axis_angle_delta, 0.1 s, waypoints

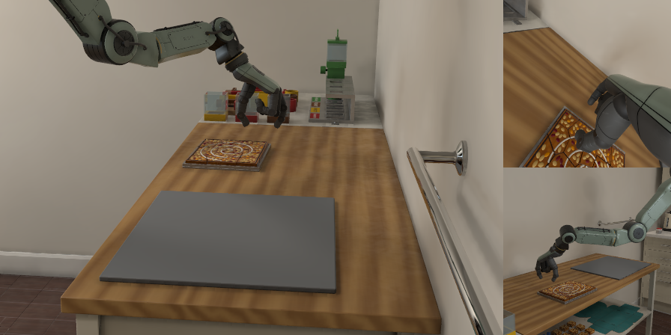R 669 371 80, -3 0 -100, 98 -21 -3, 42, tips 18 15 143, 19 99 145, 8 53 89, -13 48 79. Base. Camera 331 -1644 513, 15 95 -26, 99 -15 1

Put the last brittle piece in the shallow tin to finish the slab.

position: -0.2 -7.0 1.8; rotation: -0.11 0.43 0.90 15.2; gripper: 4.2; thumb: 0.1 0.0 0.0; index: 0.0 0.0 0.0; middle: 0.0 0.0 0.0; ring: 0.0 0.0 -0.1
base: 0.0 0.0 0.0
